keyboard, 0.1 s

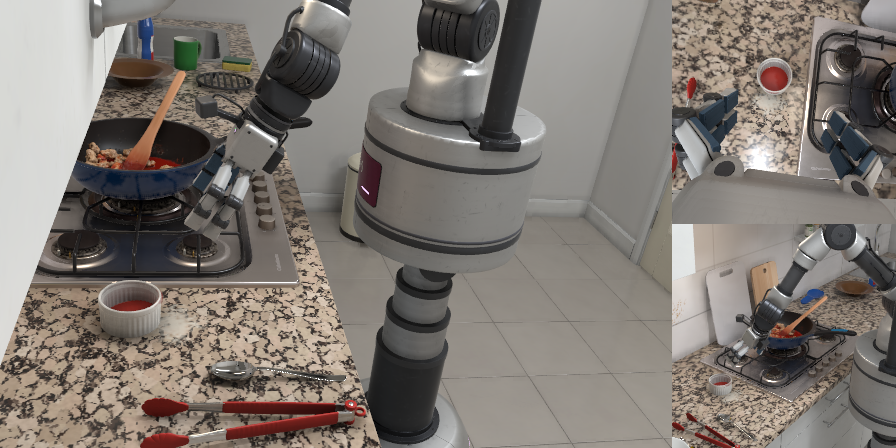R -142 457 924, -49 87 -5, -10 0 100, 120. Camera 633, 5 44 90, 99 -11 0

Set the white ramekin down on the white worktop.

esc
